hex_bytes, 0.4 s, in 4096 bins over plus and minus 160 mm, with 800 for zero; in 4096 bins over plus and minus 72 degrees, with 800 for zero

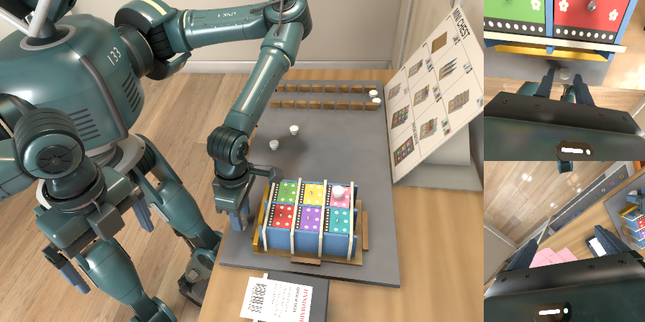R -236 449 312, 0 100 0, 60 0 80, 110. L -77 657 526, 0 100 0, -34 0 -94, 37. Base. Camera 706, -8 68 73, 99 11 0

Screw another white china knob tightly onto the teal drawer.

8008008008008008000007FE8078BE800800800A8E800800800
